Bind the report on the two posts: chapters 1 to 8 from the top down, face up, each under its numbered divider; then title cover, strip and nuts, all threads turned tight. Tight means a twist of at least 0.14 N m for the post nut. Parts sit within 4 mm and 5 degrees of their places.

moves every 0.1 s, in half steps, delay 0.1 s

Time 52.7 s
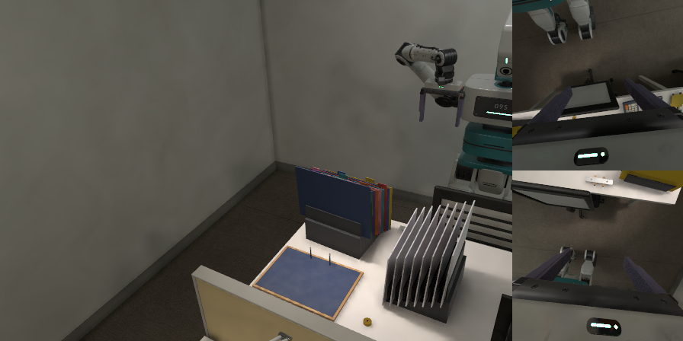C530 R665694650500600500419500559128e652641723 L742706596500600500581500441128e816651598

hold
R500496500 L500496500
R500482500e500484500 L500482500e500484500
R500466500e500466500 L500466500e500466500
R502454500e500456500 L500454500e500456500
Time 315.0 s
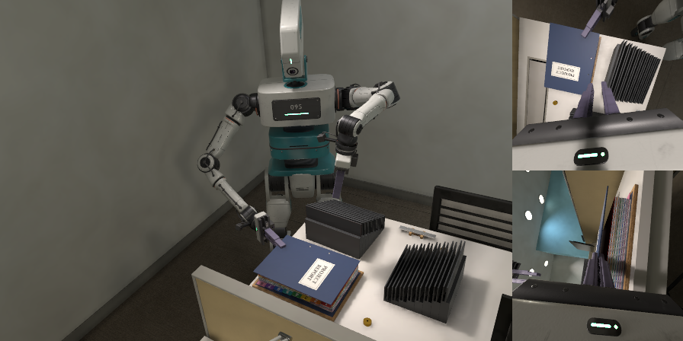C530 R497768565550501413500600500002e421727671 L547711564483598504526500597019e602646622

R500496498494498511500
R500494498495498507500
hold
R500498500
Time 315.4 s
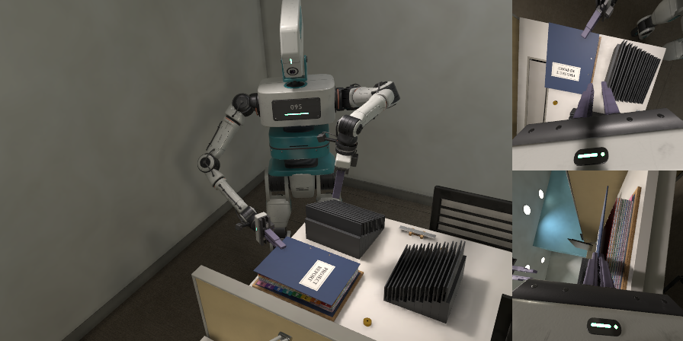C530 R497768565551501414494600498002e421727671 L547711564483599504526500597019e602646622

hold
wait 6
R500496500498500500510
R500498500498500500507
hold
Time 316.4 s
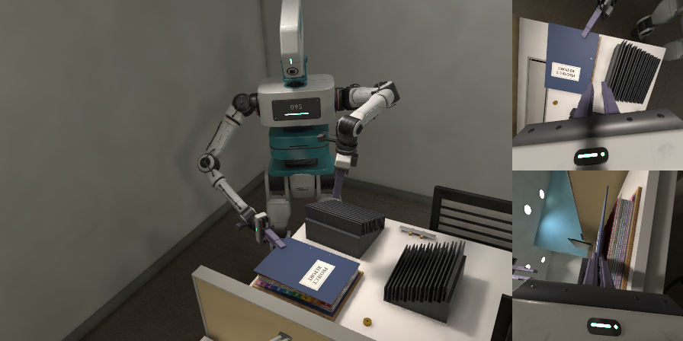C530 R497768565551501414494600497002e421727671 L547711564483599504526500597019e602646622

R502500500
hold
hold
hold
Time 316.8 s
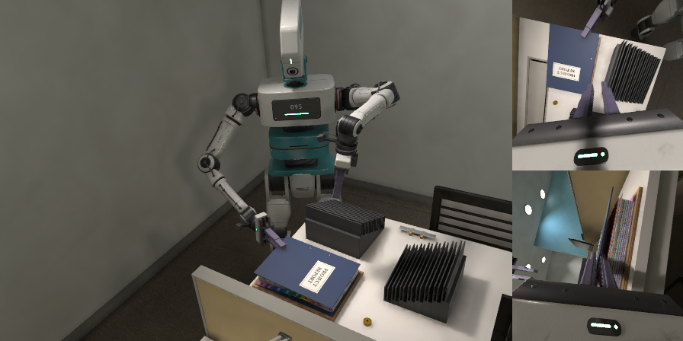C530 R497768565551500414494600497009e422727671 L547711564483599504526500597019e602646622

R498500502
R492500501
R484500501
R473498506500500500500
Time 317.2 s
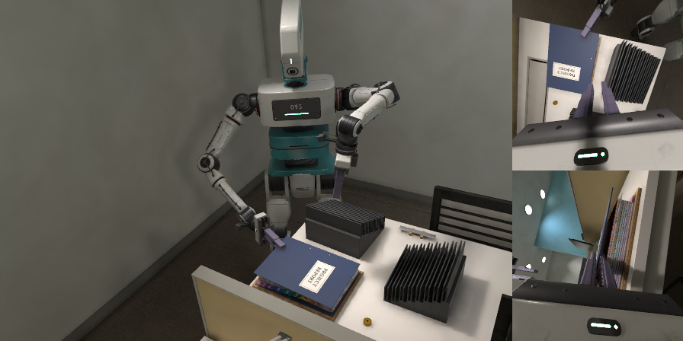C530 R496768565551500414494600497009e421726671 L547711564483598504526500597019e602646622

R450496522
R432496533
R451498526
R484500510
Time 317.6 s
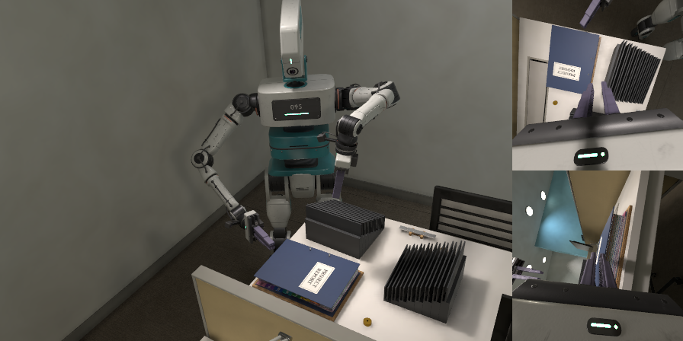C530 R485767570551500414494600497009e414723675 L546711564483598504526500597019e602646622

hold
hold
hold
hold
R484486522500500500531 L543498519498510498522
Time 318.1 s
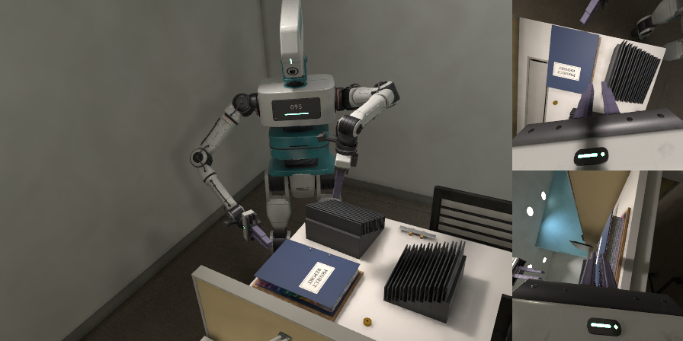C530 R484767570551500414494600497009e413722676 L547711564483599504526500597019e602646622

R466472545 L585494540495522493500
R464464561e450460542 L601490549493526493500e590478543
R472466560 L597492549493528491500
R484482536 L596496546495528493500
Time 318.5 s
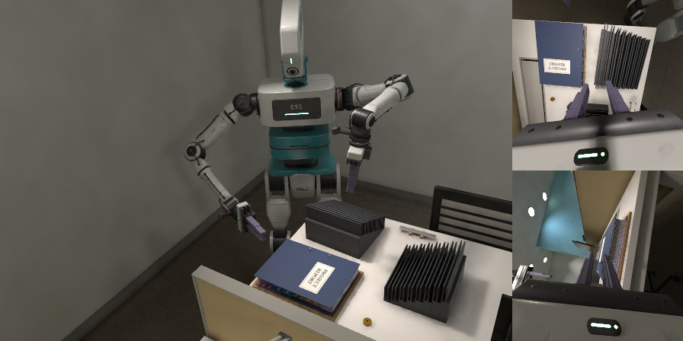C530 R478761581551501414494600497030e406716683 L564710572488599502540503591041e616643628

L597494549499528496500
R502498500 L595486552502528498500
L590478555504528501500
L586474557506526501500e558510554
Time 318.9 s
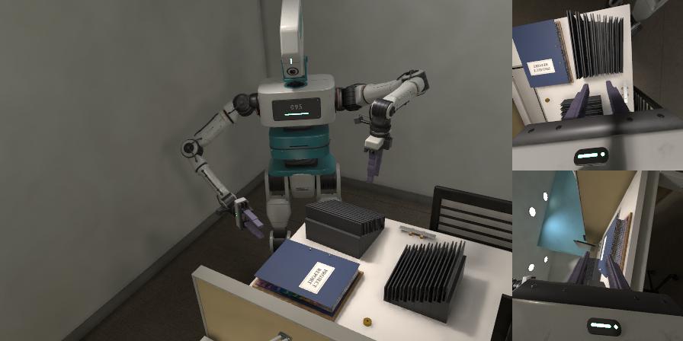C530 R477760583551500414494600497040e403714686 L585708583491600503559503580041e635644639

L586472557508526501500e550510553
L588470557508528501500e544514550
L588470557508528501500
L588468557508526501500
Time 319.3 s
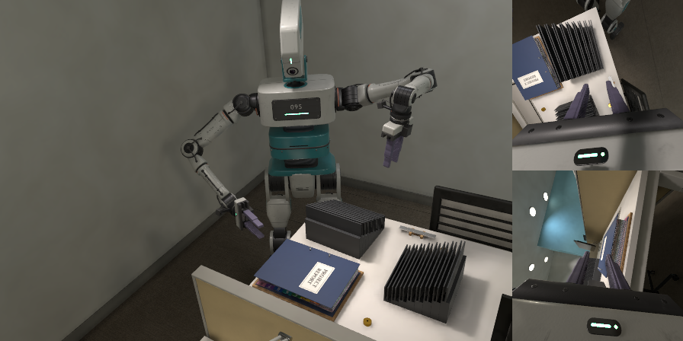C530 R477760583551500414494600497040e403714686 L604701595490599508575502567041e647648652

L581470552508524501500
L549482533506514501500
L516492511504506501500
hold
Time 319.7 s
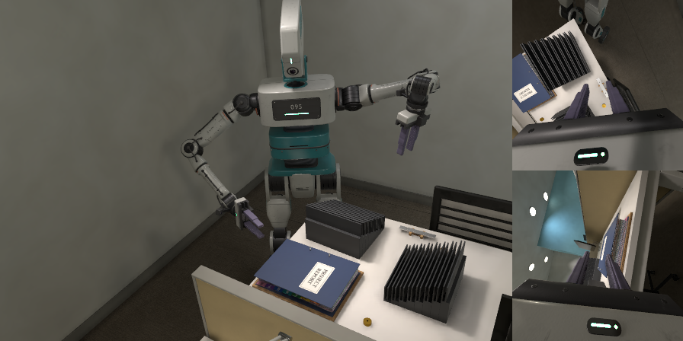C530 R477760584551500414494600497040e403714686 L617697604490599513583501556041e654652661

hold
hold
hold
L500500500 B498500496
B491500485
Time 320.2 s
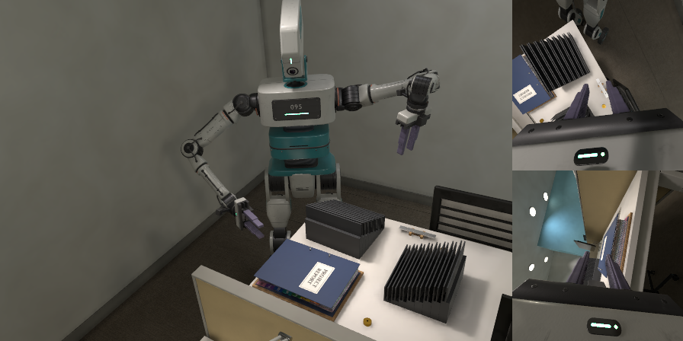C530 R477760583551500414494600497040e403714686 L617696604490598514583500555041e653652660

B481501469
R497498504 L498498502 B471501454
B464502443
R498498502 B459502435
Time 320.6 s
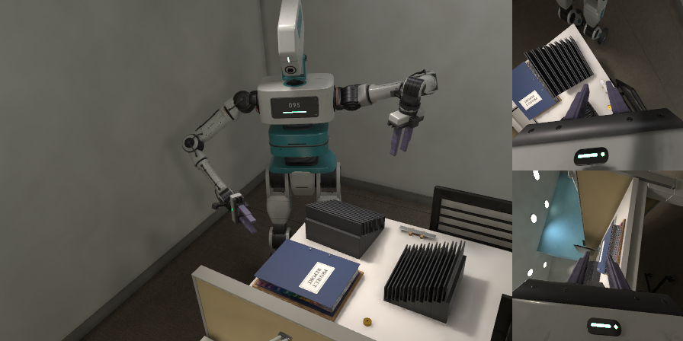C530 R467760596543500410494600498040e402714704 L609697604491598515588500548041e650652657

L500500500 B457502431
B458503432
R500500500 B462503438
B468502447
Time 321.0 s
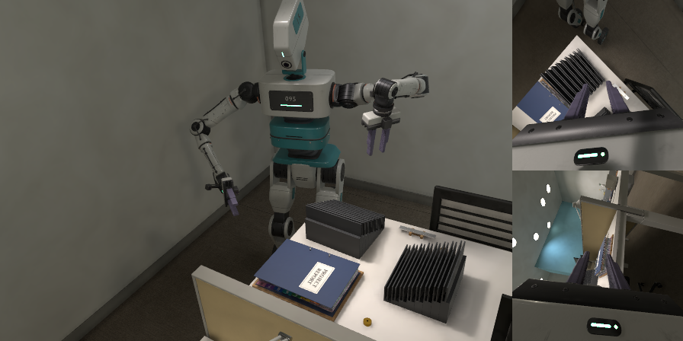C530 R448760629524500403494600499040e407713748 L589696608495598517596500529041e639652651

B475501459
B484500473
R501500496 B494500488
R503502494 L502502498 B505500491
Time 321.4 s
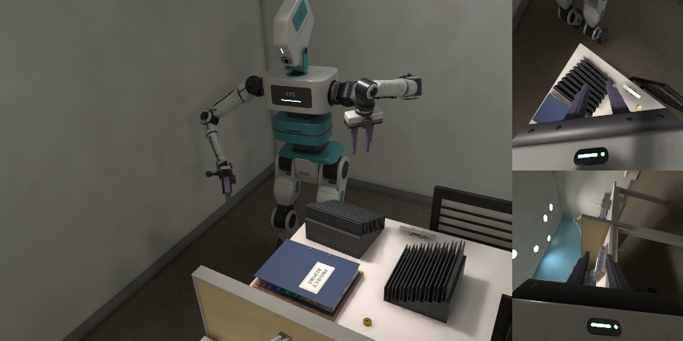C530 R440760652511500401494600499040e415713775 L577696612497598517599500516041e633652648

B515500482
R498502500 B525499466
R496502501 L494500499 B533499452
B539498442
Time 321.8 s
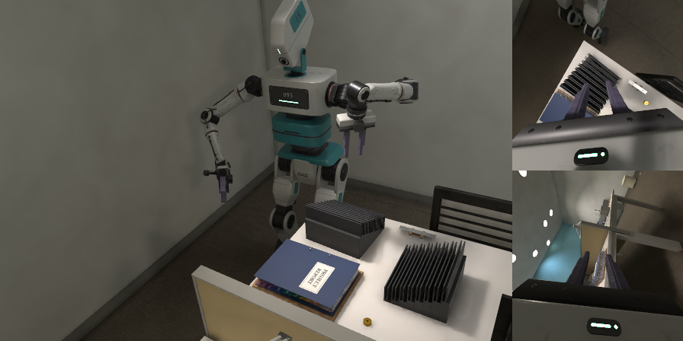C530 R432759653505500400493600500040e414714778 L566696606497598517599501510041e624652638

R498502500 L496500497 B544497434
B548497429
R498502502 B549497428
B548497430
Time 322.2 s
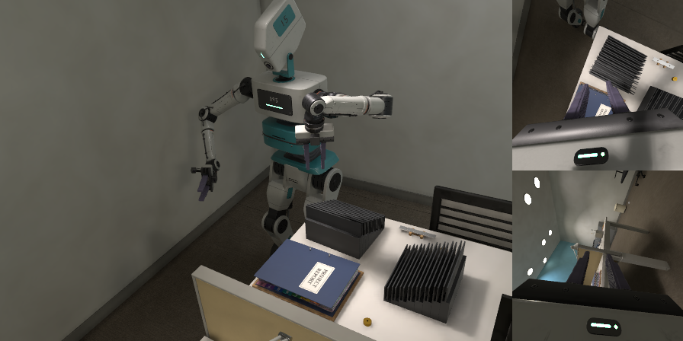C530 R404760660485500401494600501040e411713786 L526696587501598518600500491041e589652608

B544497435
B539497442
B532498452
B524499464
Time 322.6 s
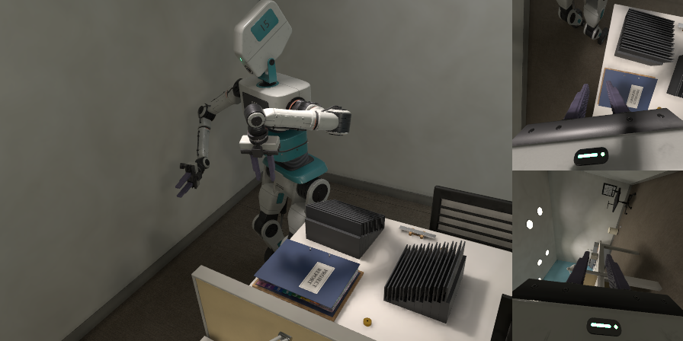C530 R377760673466500406494600502040e410713795 L482696577505598517596500471041e549652585

R502498498 L504500501 B515500478
L506500501
R503498496
R502498498 L504498499
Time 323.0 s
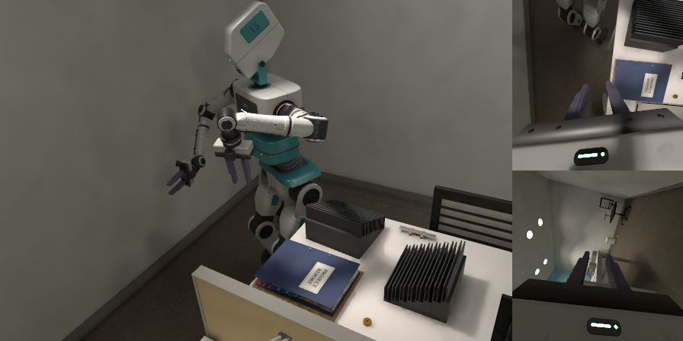C530 R368760679459500409494600503040e410713799 L466697576507598517593500464041e532652579

hold
L498500500
hold
hold
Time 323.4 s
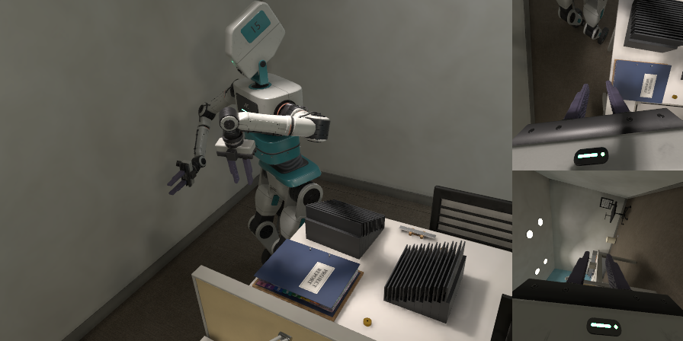C530 R369760679459500409494600503040e410714798 L467696576506598516593500464041e534652579

hold
B501500502
B506500511
B514500527
R499500496 L500502498 B523501544
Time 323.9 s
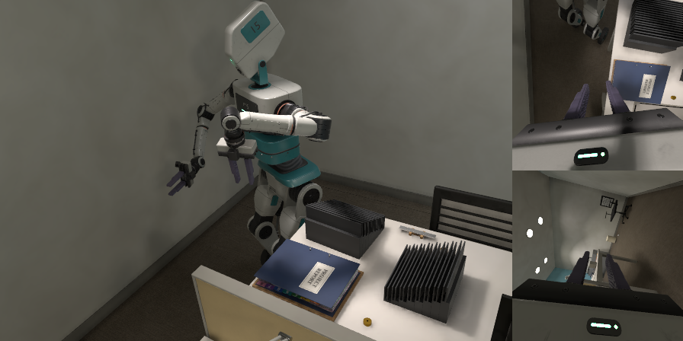C530 R368760675461500408494600503040e408714797 L469696575505598516594500466041e534652579

B529502556
R501500496 B532502562
L502500498 B532502562
B530501556
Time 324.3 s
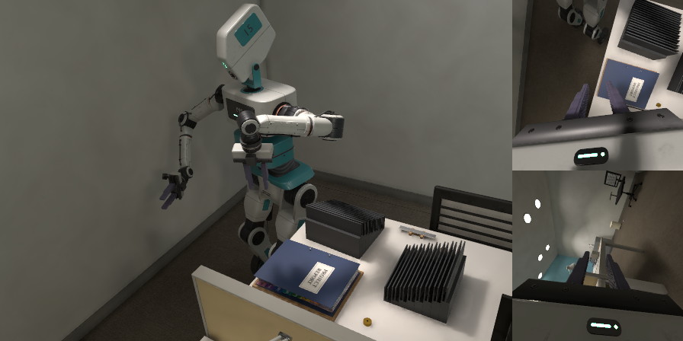C530 R366760645478500403494600501040e386714774 L482696563503598517599500483041e545652579

L500500500 B524501545
B515500530
L500498502
R499498506 L497498504
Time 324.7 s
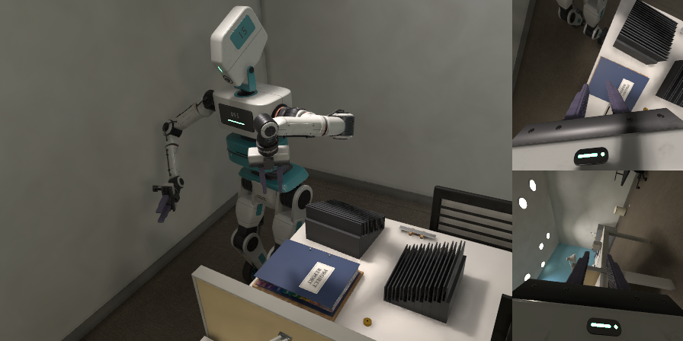C530 R367760623490500401494600501040e369714751 L493697557500598518600501495041e555652581

hold
hold
hold
hold
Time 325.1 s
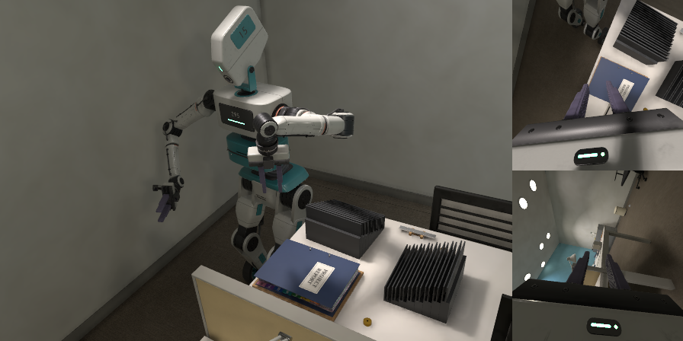C530 R367760625489500401494600501040e369714751 L492696557501598518600500494041e554652581

hold
hold
L472534471503498505489
L447566443509494510500
L436582433512490512500
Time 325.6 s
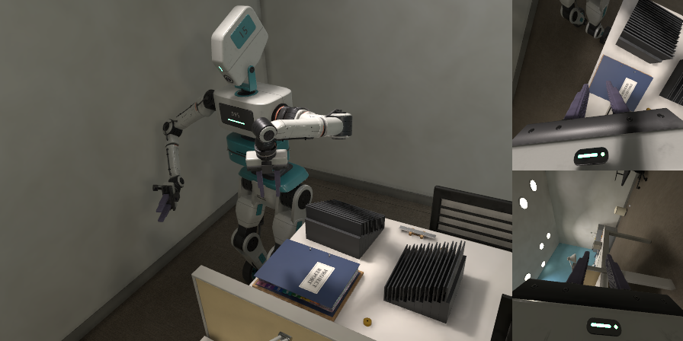C530 R367760625489500401494600501040e369714751 L488701553498598520600503496041e553652580

L438582435515488519500
L443580440520482526500
L451578443525478533500
L466562458530474537500
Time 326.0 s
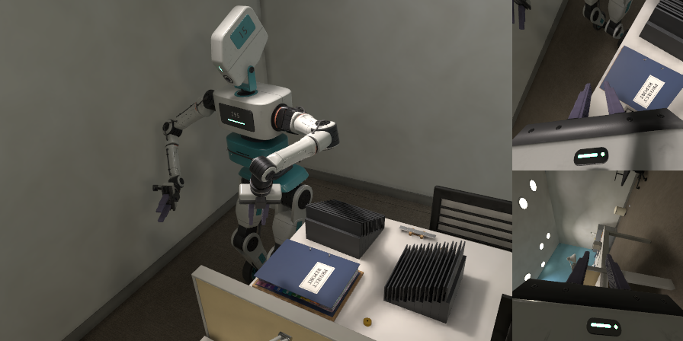C530 R367760625489500401494600501040e369714751 L475719540481592533598517508030e540657574

L484542475534472540500
L502522490534472540500
L516508503534472540500
L526496514534472540500e559534514
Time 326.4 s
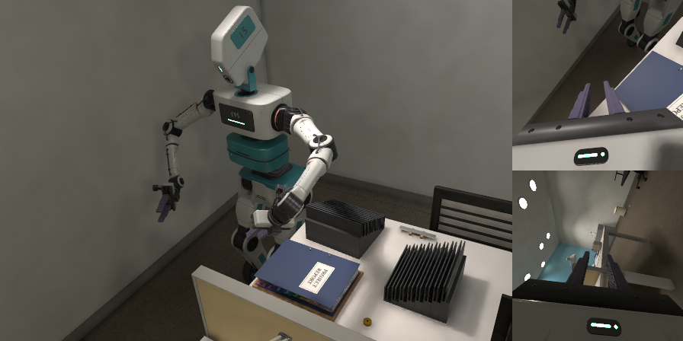C530 R367760625489500401494600501040e369714751 L472727536448571547585539535030e538669571

L533486520536472538500
L540478525536474538500
L548474530536474538500
L561470534537472536500
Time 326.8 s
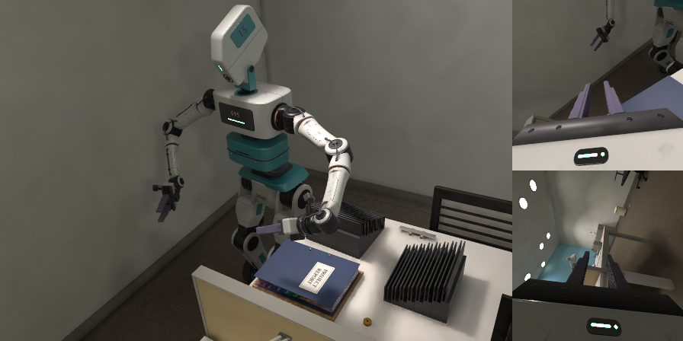C530 R367760625489500401494600501040e369713751 L480723540421538549562548563030e552676576

L575472539537472534500
L590480541536474528500
L603490541531478519500
L607500540525482508500e554484552
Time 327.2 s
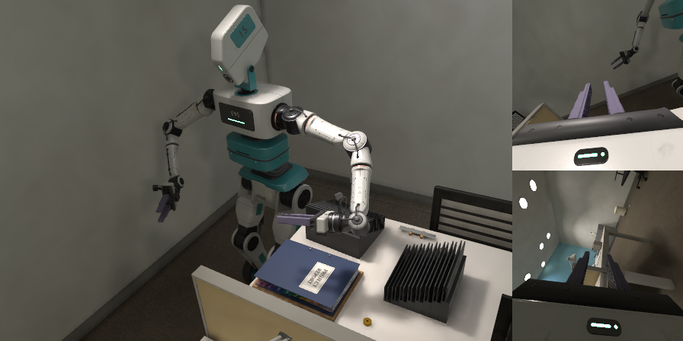C530 R367760625489500401494600501040e369713751 L498719549407506536535539585030e570677587

L609510538518488499500e545486548
L611520539512492490500e536488540
L611528539507496483500e529486533
L611534537502502476500e520488526
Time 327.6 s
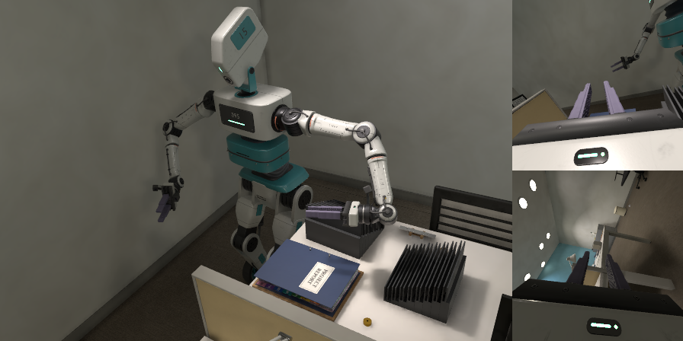C530 R367760625489500401494600501040e369714752 L523722557404505527527527592030e581674598

L610538534499504469500
L612544533496506463500
L614550533495510459500
L614552531493512456500
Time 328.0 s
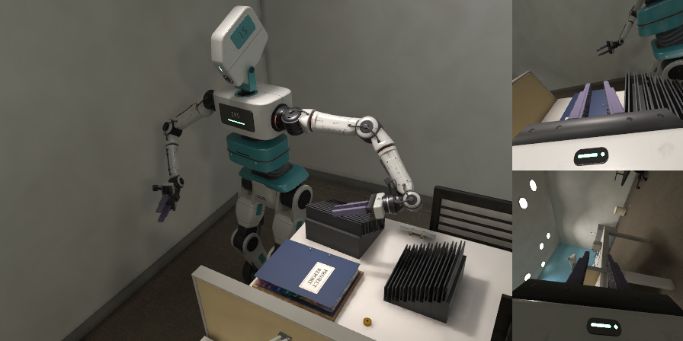C530 R367760625489500401494600501040e369714751 L548730565409529529535521591030e584671604

L617554529492512452500
L619556528492512448500
L619556528490514448500
L619556528491514446500
